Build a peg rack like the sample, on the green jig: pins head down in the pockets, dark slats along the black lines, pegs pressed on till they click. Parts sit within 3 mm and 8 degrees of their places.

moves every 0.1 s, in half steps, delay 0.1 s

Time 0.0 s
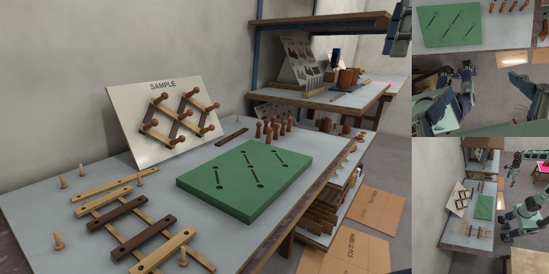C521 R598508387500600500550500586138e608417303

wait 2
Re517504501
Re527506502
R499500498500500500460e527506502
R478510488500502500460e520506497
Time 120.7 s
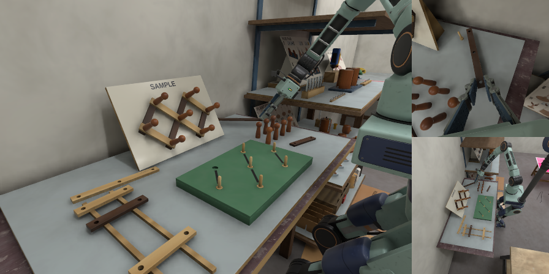C521 R561577509444583503506500600021e626453454

R502516499
hold
hold
hold
R500502500
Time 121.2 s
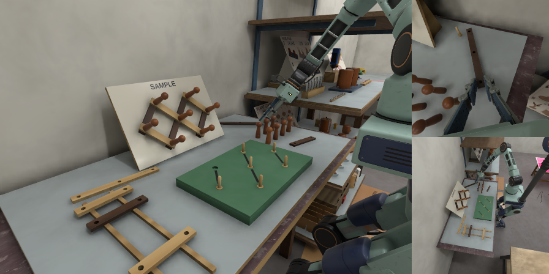C521 R561580509444583504506500600021e626456456

hold
R498502501
hold
R500502500
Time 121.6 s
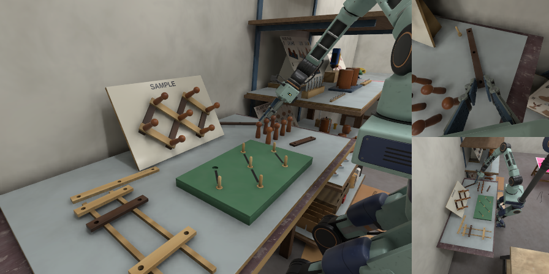C521 R561581509444583503506500600021e626457456

hold
hold
hold
R500502500
R500504500
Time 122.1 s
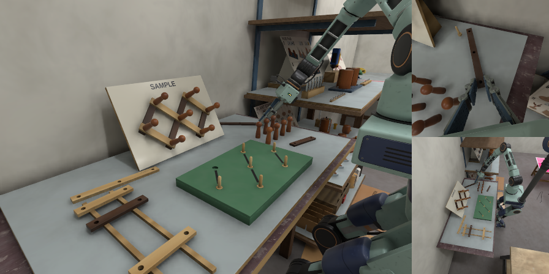C521 R561581509444583503506500600021e627457457

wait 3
R500502500
R500504500
R500506500
hold
hold
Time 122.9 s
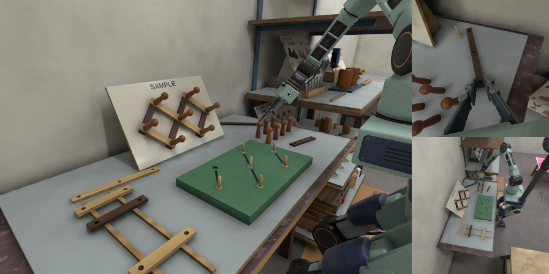C521 R561581509444583504505499600021e627457457

R500506500500500500515
hold
hold
hold
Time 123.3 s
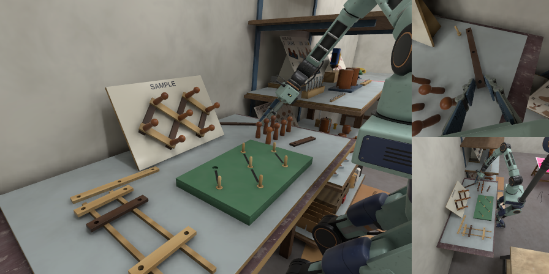C521 R561582509443582504505499600035e627457457

R506492499
R520468497
R508450497499506494500
R472450494498516485500
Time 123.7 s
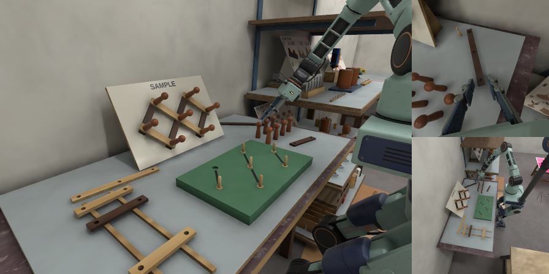C521 R564577509444583504506499600036e628455455

R435464491496522479500
R423476490495526477500
R416482491494526475500
R415486492494526475500
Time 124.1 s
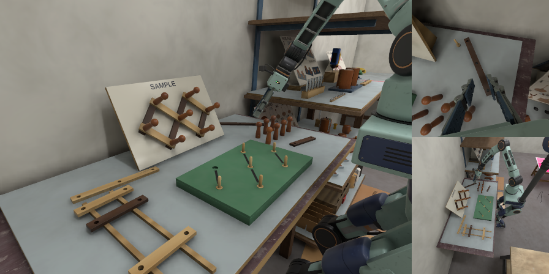C521 R551570507458590510523500597036e609444448

R415488492492526476500
R418490493492528476500
R416492491492528476500
R414492490491526478500
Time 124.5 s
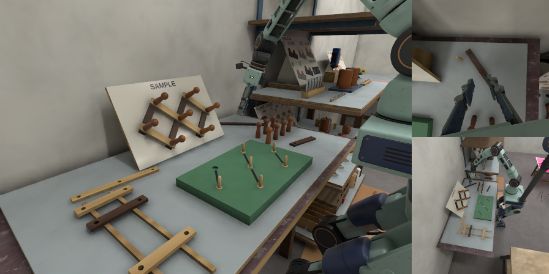C521 R533568506477597510542500591036e581443440

R414492490489526479500
R416496491487526480500
R420504489488526481500
R431514491490522485500
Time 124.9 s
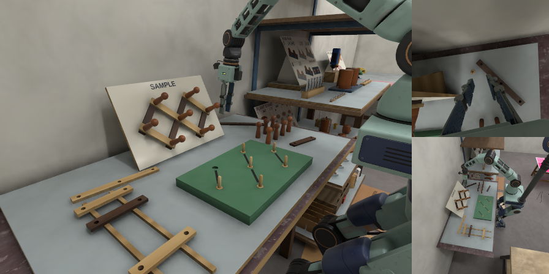C521 R515566504494600504559500581036e560453435

R449522494492516491500
R477526498
R497520499
R500510500
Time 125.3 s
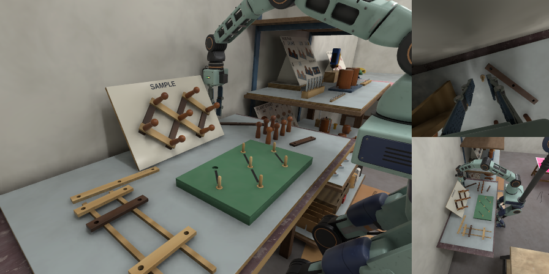C521 R506570503501600500567500575036e551467436

hold
hold
hold
R506520501500500500492
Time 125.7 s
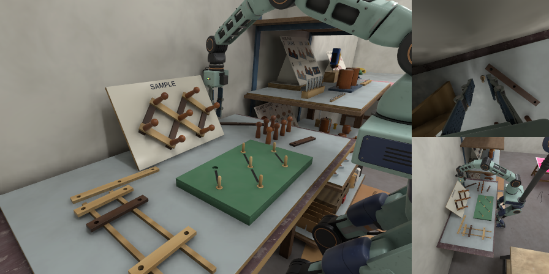C521 R506571503500600500566500575036e551467436

R509540504
R508538505
R502522503
hold
